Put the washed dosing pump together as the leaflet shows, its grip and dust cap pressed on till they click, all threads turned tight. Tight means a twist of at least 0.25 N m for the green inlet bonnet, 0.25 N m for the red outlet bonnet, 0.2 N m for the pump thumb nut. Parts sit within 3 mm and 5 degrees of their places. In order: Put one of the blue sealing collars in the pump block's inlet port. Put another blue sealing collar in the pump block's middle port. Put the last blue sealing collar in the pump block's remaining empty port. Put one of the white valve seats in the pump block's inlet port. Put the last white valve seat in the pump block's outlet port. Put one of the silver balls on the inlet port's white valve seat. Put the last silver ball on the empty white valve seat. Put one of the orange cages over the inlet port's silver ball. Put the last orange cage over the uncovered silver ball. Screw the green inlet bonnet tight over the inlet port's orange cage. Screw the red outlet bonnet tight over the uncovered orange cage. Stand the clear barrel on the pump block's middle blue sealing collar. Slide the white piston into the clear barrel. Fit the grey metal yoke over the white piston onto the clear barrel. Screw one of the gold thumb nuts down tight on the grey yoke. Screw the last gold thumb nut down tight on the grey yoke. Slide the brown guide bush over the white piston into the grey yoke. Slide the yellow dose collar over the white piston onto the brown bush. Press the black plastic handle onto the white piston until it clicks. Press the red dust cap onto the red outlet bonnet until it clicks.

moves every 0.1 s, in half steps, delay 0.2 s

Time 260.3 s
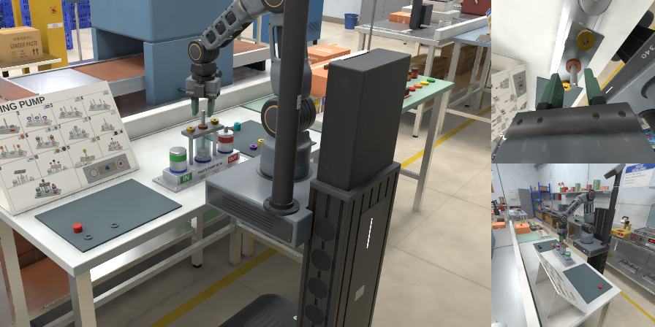C525 R473630626499600500598501480037e531537578

R543466545499508498500
R562504568500512500500
R575534581502514499500
R579560583502512499500
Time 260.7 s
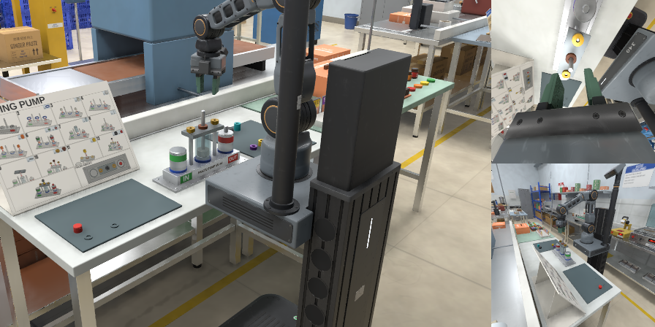C525 R482619635498600499597501474037e534537576

R576576580502510499500
R572584575502510499500
R572586575502508499500
R571586574502506499500
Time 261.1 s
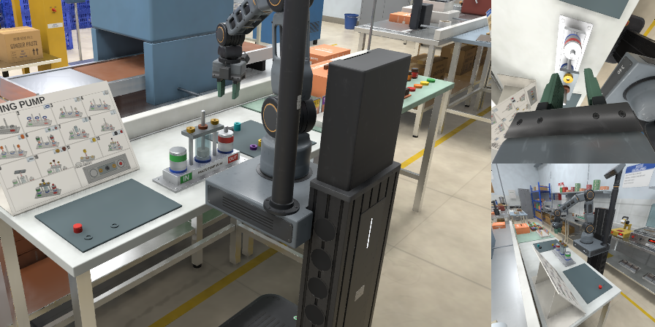C525 R496631650499600500594501467037e529539587

R571586574
R571588574502502499500
R570590572
R557590559
